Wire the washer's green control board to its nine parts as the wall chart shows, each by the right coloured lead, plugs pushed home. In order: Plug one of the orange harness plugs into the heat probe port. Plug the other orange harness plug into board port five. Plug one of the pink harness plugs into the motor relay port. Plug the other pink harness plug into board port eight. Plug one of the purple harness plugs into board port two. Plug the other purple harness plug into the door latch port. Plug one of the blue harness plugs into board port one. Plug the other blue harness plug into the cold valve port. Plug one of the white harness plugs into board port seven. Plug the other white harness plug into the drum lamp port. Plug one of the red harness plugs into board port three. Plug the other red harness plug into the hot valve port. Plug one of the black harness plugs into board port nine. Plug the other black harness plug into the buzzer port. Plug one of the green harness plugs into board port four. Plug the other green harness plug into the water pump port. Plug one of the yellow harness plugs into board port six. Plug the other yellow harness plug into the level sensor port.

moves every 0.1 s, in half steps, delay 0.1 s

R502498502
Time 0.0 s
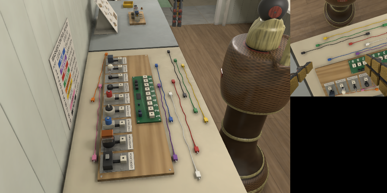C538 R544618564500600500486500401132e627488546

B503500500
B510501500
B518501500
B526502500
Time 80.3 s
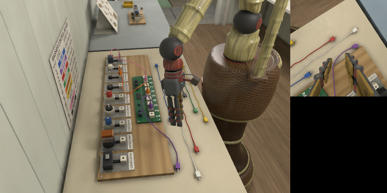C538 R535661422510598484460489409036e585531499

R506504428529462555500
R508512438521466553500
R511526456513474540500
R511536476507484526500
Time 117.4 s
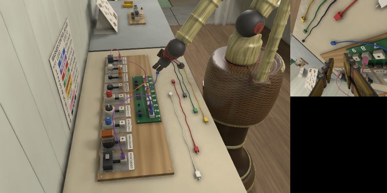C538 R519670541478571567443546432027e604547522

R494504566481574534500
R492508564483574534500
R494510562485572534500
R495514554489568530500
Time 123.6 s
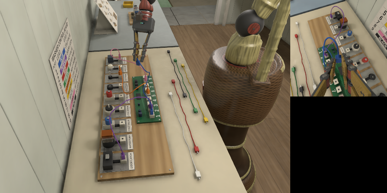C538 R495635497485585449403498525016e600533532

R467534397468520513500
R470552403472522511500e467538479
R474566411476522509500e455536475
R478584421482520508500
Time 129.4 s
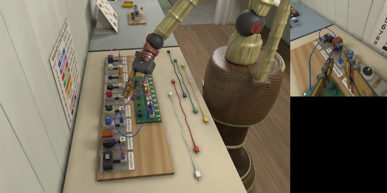C538 R486659464461558429412500548027e587548525

R537384537510468492500
R549392543516460488500
R563418554530454483500
R574448560545452479500
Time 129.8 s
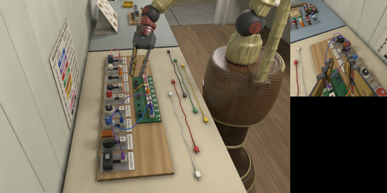C538 R495636472482567428403502526027e593532529

R578482564557458477500
R578506566565464480500
R576524566570470484500
R574534566574476490500
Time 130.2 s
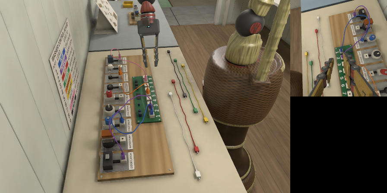C538 R509633484507589455400509503027e596522528

R570546564574480498500
R566554562572484504500
R563568558570484510500
R555580551566484514500
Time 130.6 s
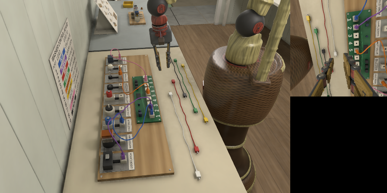C538 R524643497513599507401513495027e599520523

R545596543556486517500
R535606533546486517500
R525608523532488515500
R516602514522490513500
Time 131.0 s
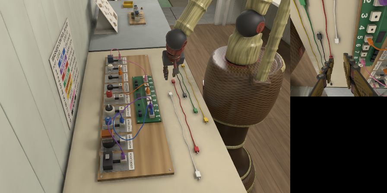C538 R533666507498587550401504488027e596528513

R510586508512494508500
R506568504506496504500
R504546504
R504526502
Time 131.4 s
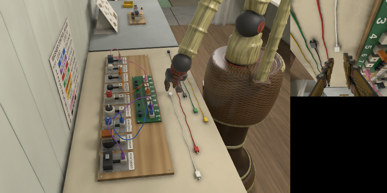C538 R534683508492582557401501484027e588539504

R504510502
R502502500500500502500
Re480490485
hold
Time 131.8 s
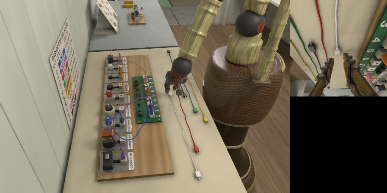C538 R535686508491582557401500484027e586542503

hold
R504502504
R506506504500502500500
R508516502498504500500
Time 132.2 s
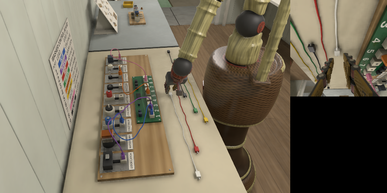C538 R535687509491582557401500484027e585541502

R508522500498504500500
R506522502
R504518502
R504512502
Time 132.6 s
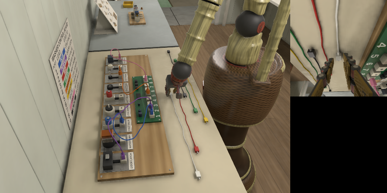C538 R536691508493582557401500487027e583544501

R504506502
R502500502500502502500
hold
R502498502500500500500
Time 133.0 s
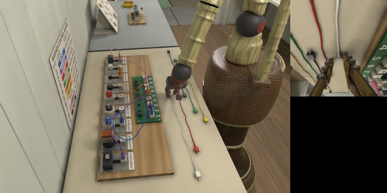C538 R536693509493582557401500487027e583545500

hold
R502498502500500500473
hold
hold
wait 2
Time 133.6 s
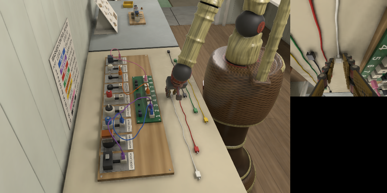C538 R536693509492582557401500487021e582546500

hold
hold
hold
hold
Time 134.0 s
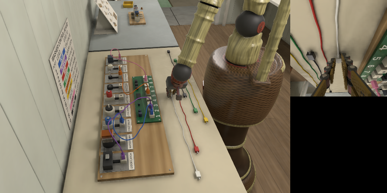C538 R536693509493582557401500487016e582546500

hold
R502484502498500498500
R502466504496504496500
R504446508490512490500
R506438514483520480500
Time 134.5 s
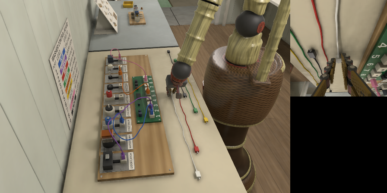C538 R536692509493582556401501487016e583543502

R502440518475526471500
R501452520467530469500
R502464518461530469500
R500470518457528473500
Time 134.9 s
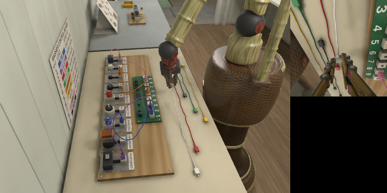C538 R536679512518590539402518503016e582534512

R500476516455528479500
R498478516452530485500
R496480516450530491500
R494482516450530497500
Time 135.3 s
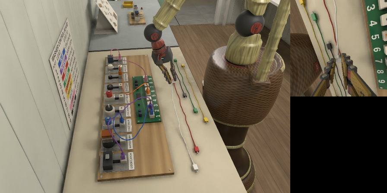C538 R536674515537593502408537514016e578531525

R494486516452530501500
R492486514452530507500
R490488514454532511500
R488488514458536517500
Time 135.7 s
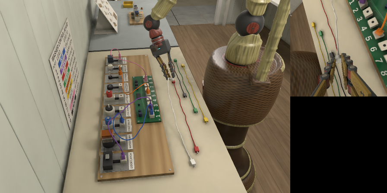C538 R534671517535587466412543519016e578531538

R484490514461538521500
R484492512465540523500
R484492512471542525500
R482494512477544527500
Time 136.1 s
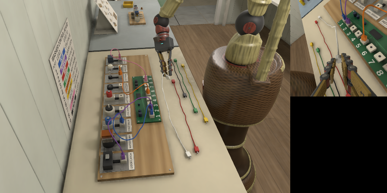C538 R530669520511574434412539529016e582534548

R478494509483546530500
R476496507487550530500
R474498507495552526500
R472502507501552524500
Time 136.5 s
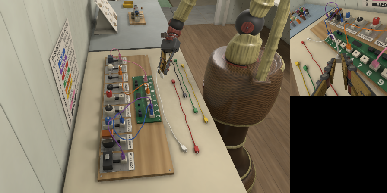C538 R524668522468560426421526555016e592536550

R468504505507554520500
R464506503512554516500
R464510503516550512500e543506451
R466516501516544506500
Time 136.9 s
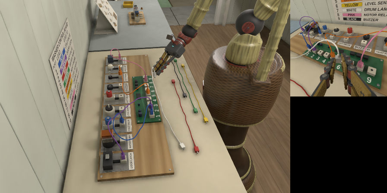C538 R518669524438555444441514580016e603538542

R470522501514536502500e511512468
R474524501512526500500e489512480
R482524500508516498500e476510489
R488518498e476510495
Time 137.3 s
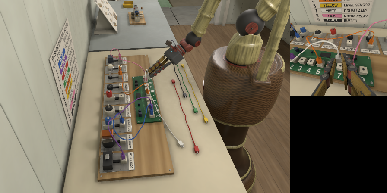C538 R509674524422556473469501595016e605540536

R496508498500502500500
hold
R504496500
hold
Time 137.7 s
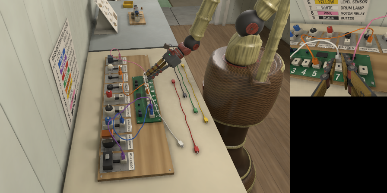C538 R507677524421557477472500596016e603542535

hold
R502502502
R504506502e484502502
R504508502e480504501
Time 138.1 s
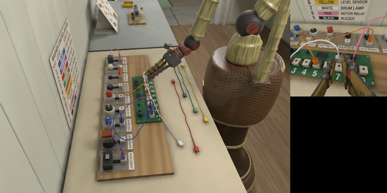C538 R508677524421557477472500596016e602542535

R502508502e480504501
R504510500e480506501
R504508500
R504510502
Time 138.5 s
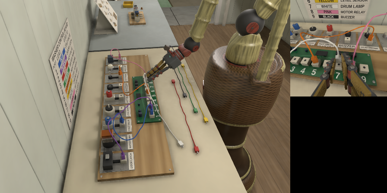C538 R508680524421557477472500596016e598543536

R504508502
R504506502
R504506500
R504510500
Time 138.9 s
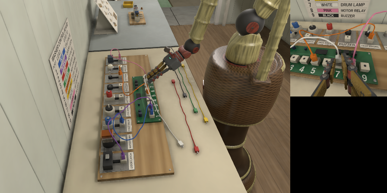C538 R508682524421557477472500596016e597544536

R504512500
R504514500
R506516500
R506518498
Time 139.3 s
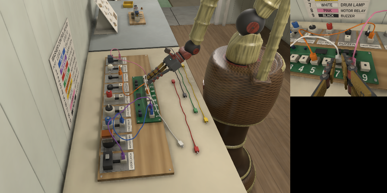C538 R508683524420556477472500596016e596546536

R506518498502500494500
hold
R504508500
R504502500500500496500
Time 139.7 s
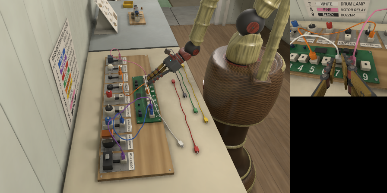C538 R508684524421556477472499596016e595546536

R504498500
R504496500
hold
R504496500
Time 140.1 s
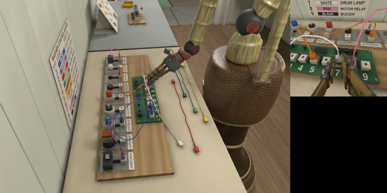C538 R508684524421558477472500596016e596546536

hold
hold
R504496500500500500511
hold
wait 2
